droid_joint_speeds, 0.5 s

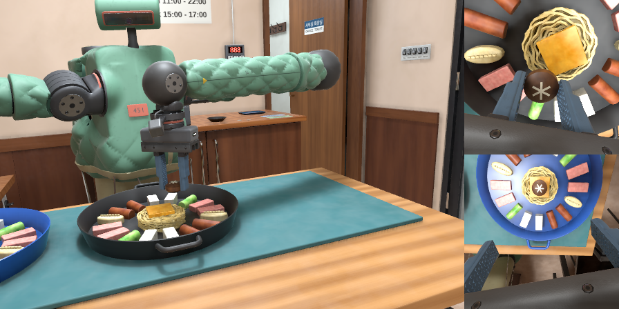R joints 154 87 -128 118 -75 111 -148, 535 -570 291, 0 0 -100, 0 -100 0, 110. L joints 95 13 -91 102 94 -89 35, 654 -177 93, 0 1 -100, -81 -58 0, 38. Torso joints 573. Base. Camera 1332 -498 313, -80 56 -22, 58 81 -5

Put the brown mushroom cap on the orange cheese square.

[0.00, -0.01, 0.00, 0.00, 0.00, 0.00, 0.01, 0.00, -0.01, -0.10, -0.01, -0.09, -0.01, 0.02, 0.03, 0.67, -0.001, 0.000, 0.000, 0.000]
